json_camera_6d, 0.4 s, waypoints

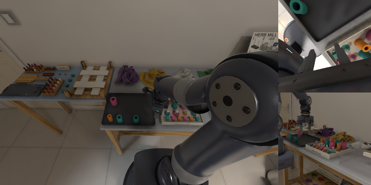R 100 110 637, 0 64 77, 30 -74 61, 48. Base. Head 0 50. Camera 1472, 0 -64 -77
{"arm": {"position": [0.100, 0.110, 0.637], "rotation": [-0.954, -0.229, 0.193, 0.299, -0.736, 0.607], "gripper": 0.048}, "base": [0.000, 0.000, 0.000], "head": [-0.001, 0.877]}

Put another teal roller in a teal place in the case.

{"arm": {"position": [-0.019, 0.126, 0.652], "rotation": [-0.721, -0.533, 0.442, 0.693, -0.557, 0.458], "gripper": 0.048}, "base": [0.000, 0.000, 0.000], "head": [0.000, 0.877]}
